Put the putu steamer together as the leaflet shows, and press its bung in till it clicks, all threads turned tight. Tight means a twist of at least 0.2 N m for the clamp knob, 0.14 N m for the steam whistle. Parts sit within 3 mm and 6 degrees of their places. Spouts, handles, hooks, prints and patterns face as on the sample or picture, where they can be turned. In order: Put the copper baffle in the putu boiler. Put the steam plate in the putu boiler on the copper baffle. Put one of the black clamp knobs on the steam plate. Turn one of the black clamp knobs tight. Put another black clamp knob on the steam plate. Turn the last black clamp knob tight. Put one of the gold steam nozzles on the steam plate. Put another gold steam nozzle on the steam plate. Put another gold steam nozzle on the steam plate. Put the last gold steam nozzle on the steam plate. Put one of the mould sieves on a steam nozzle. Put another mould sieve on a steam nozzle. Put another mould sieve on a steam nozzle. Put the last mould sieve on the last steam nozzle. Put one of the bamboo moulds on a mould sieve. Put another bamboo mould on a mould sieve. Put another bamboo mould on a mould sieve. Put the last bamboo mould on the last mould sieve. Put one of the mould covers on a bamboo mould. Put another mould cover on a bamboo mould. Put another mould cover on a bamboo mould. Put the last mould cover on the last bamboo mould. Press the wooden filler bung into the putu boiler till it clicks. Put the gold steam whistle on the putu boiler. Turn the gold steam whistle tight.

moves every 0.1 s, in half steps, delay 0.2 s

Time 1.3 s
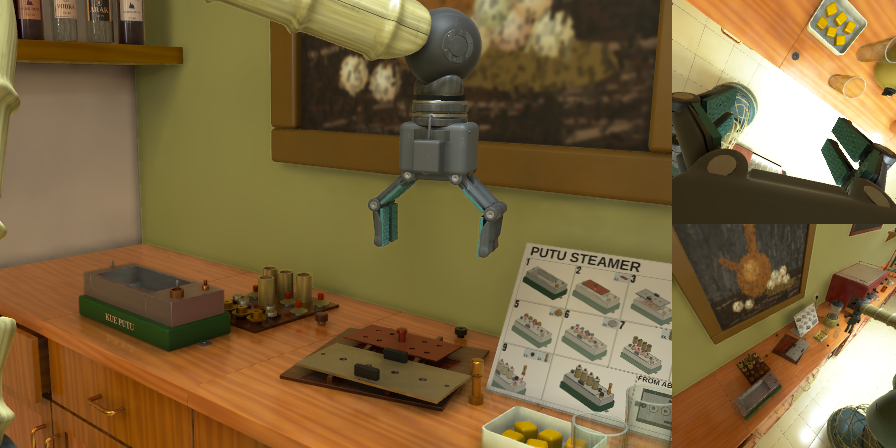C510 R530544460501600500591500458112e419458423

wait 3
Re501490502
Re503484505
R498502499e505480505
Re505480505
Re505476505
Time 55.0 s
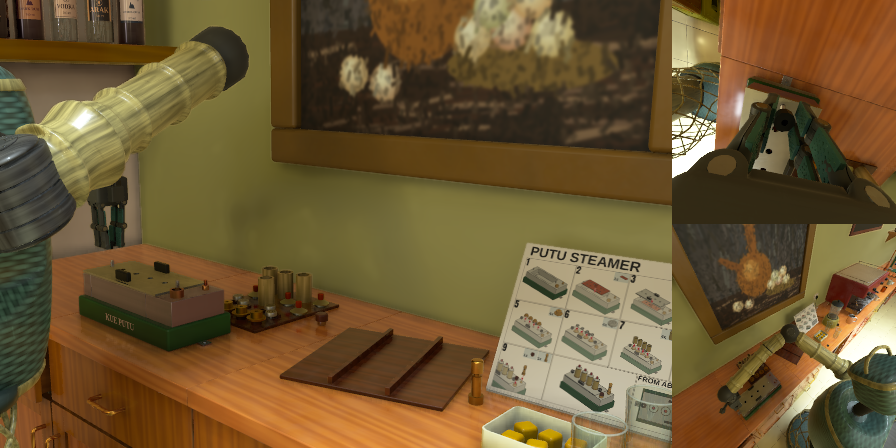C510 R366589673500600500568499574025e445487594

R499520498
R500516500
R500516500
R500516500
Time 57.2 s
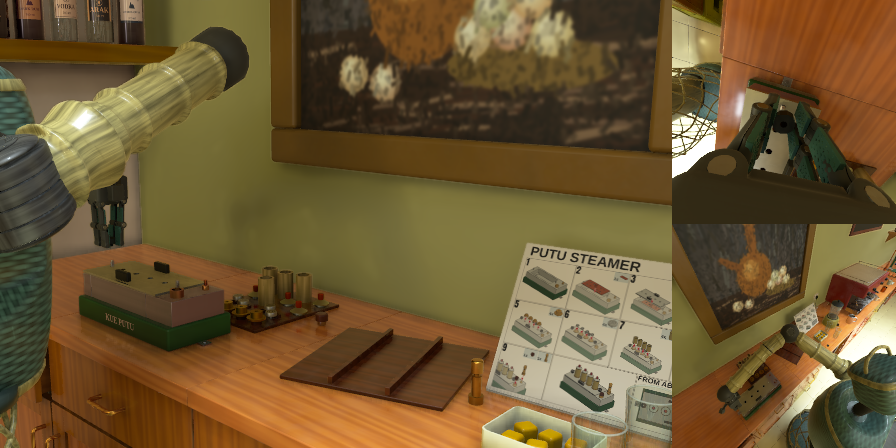C510 R366587674500600500567500574024e445487594

hold
hold
hold
R502514499
R505530495
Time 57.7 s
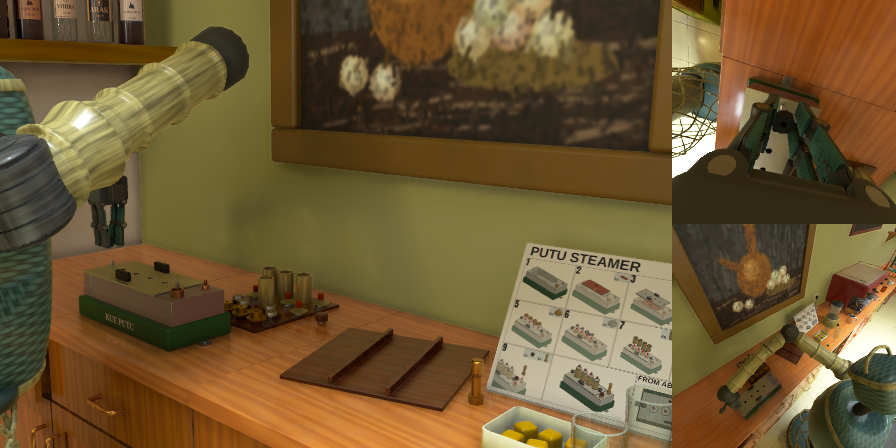C510 R366587674500600500567500574024e445487594

R504534495
R503530497e505518505
R501524498
R500520500
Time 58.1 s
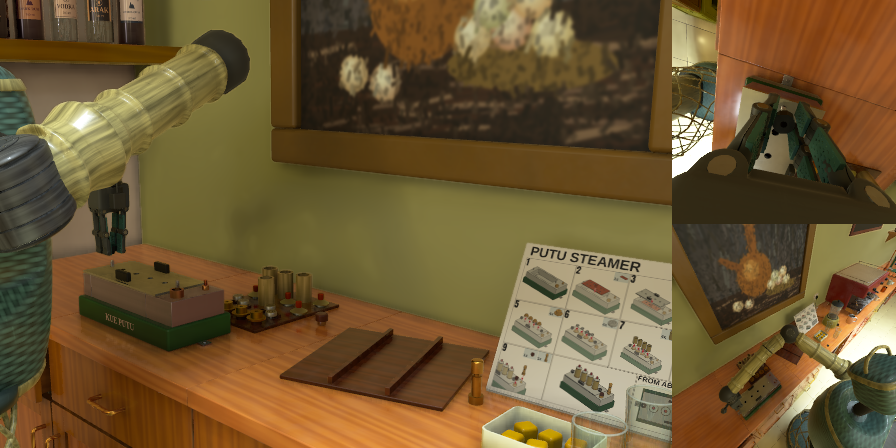C510 R367592673500600500567500574024e445488594

R500518500
R500516500
R500510500
hold
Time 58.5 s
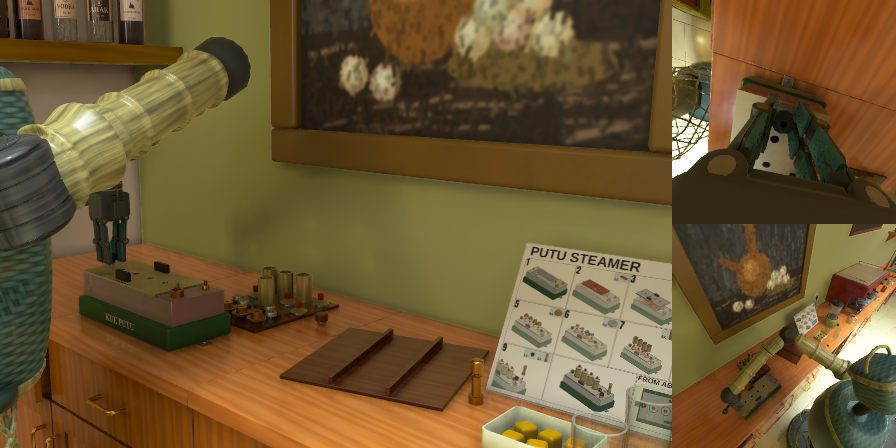C510 R367597673500600500567500574024e445491595

hold
R500502500500522500500
R500502500500550500500e490486499
R500502500500576500500
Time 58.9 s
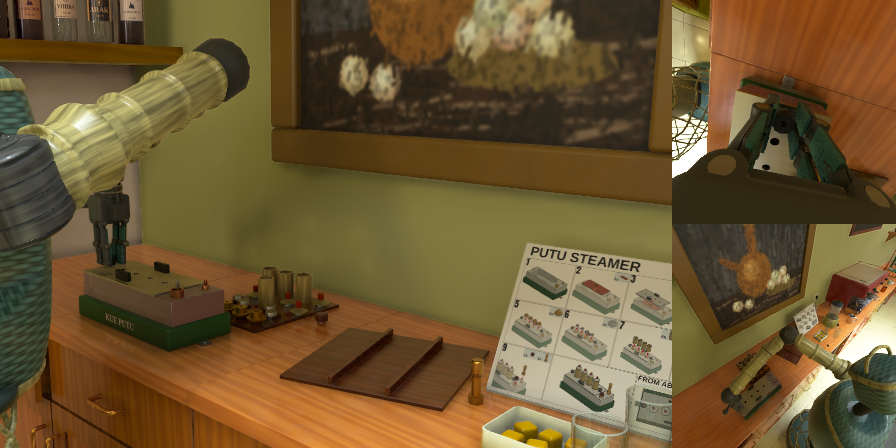C510 R367598673500600500567500574024e445492596

R500502500500596500500e471466498
R500502500498606499500
R499502498498608499500e461460498
R499502498498608499500
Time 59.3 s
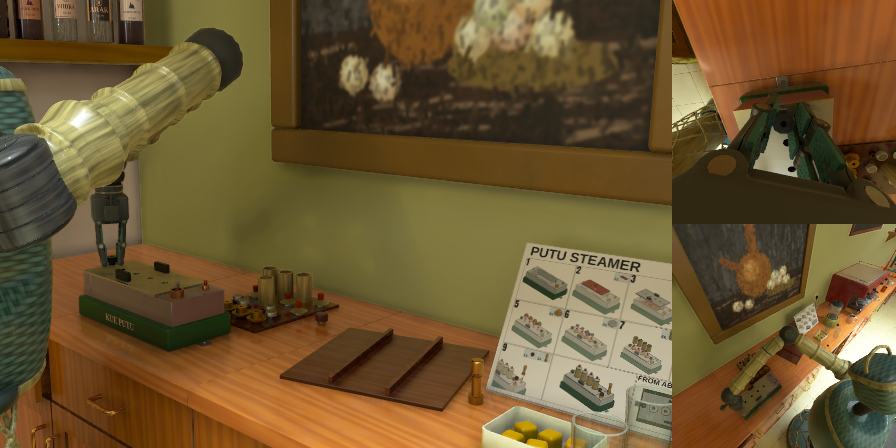C510 R367598673500600500596500529024e441486595

R497502497498606499500e459464499
R496502499499602498500e481486501
R496502499498594499500e499504502
R496502499500574500500e504506501
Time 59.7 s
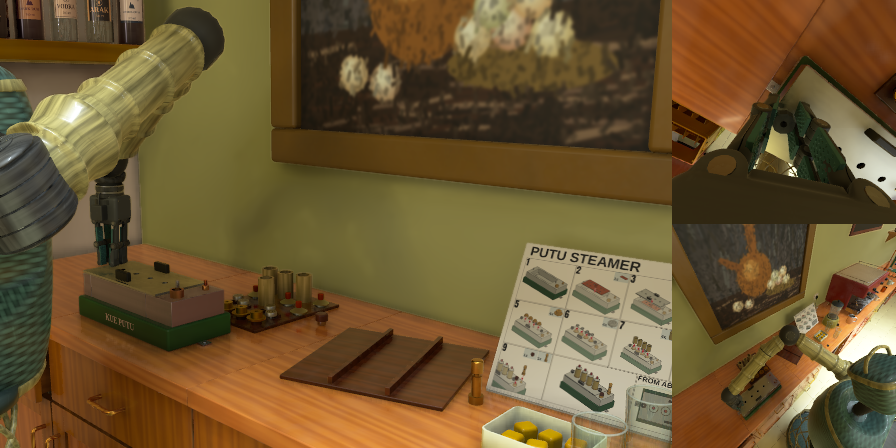C510 R368598673500600500587500451024e433477594

R496502499500548500500
R494500500500534500500
R494500500500530500500e489494501
R494500500499530502500e503506503
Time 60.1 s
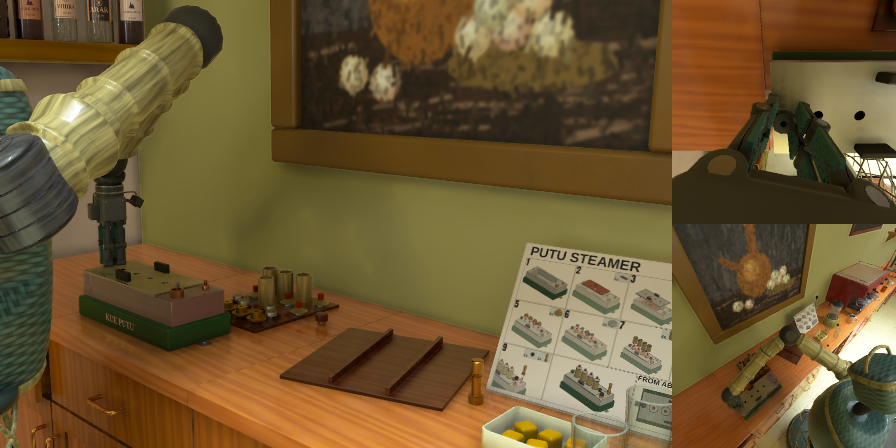C510 R368598673500600500548500412024e432477594

R494500500499530502500e512514503
R494500500499528502500e508510502
R494500500499532502500e506508502
R494500500500542500500e509514505
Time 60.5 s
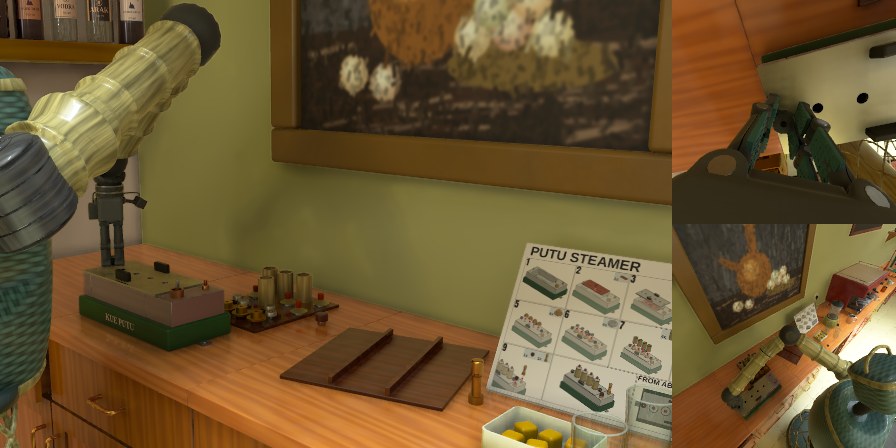C510 R368598673500600500526500404024e432477594

R494500500500540500500
R493500502499522502500
hold
hold
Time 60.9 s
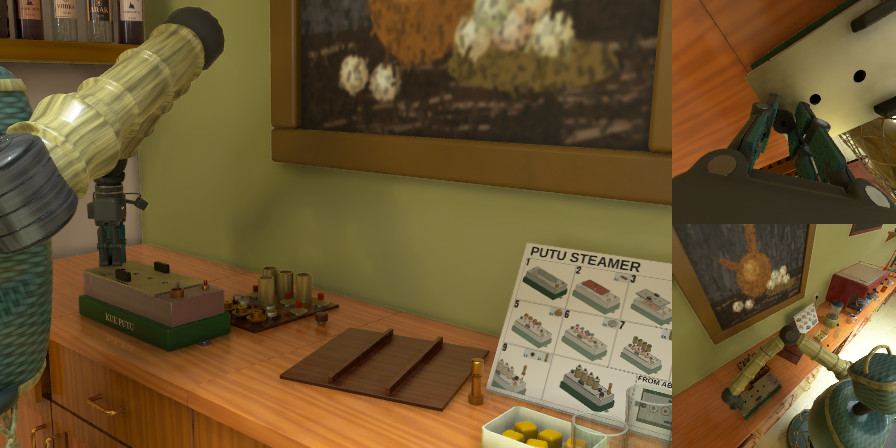C510 R368598673501600500498500400024e433477594

R499500502500500500500
hold
hold
R498500501
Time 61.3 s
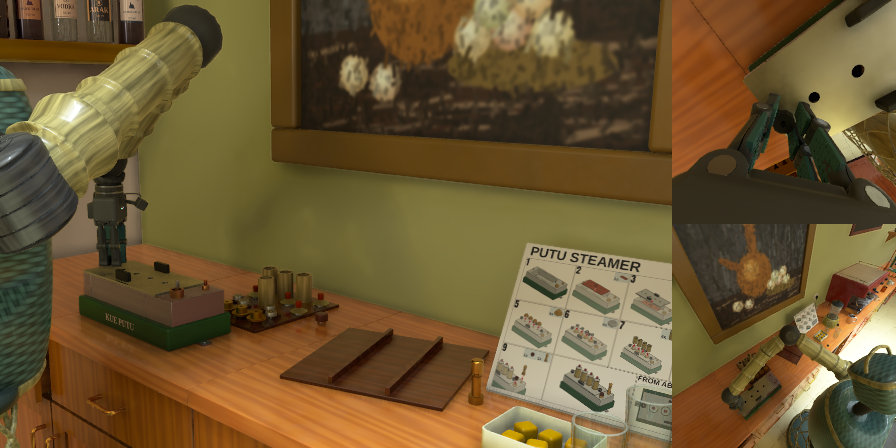C510 R368598673501600500495500400024e433477594

R500500500500500500500
hold
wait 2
R498500501499474502513
R493500502499446502500e524528504
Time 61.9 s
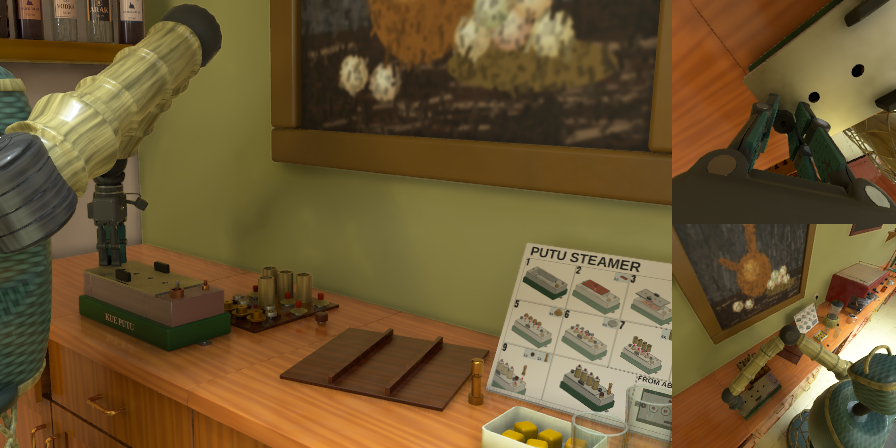C510 R368598673501600501494501400024e433477594

R494500500499420502500
R498500501500402500500e538544504
R500500500500392500500
R500502500500390500500e536546504
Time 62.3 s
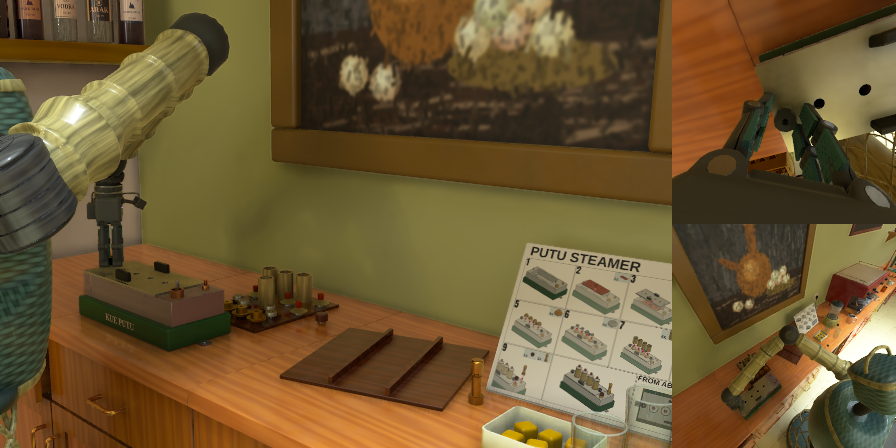C510 R367598673500600500531500405037e437481595

R500500500502392501500
R500500500502394501500e529540502
R500500500500396500500
R500500500500396500500e522538502
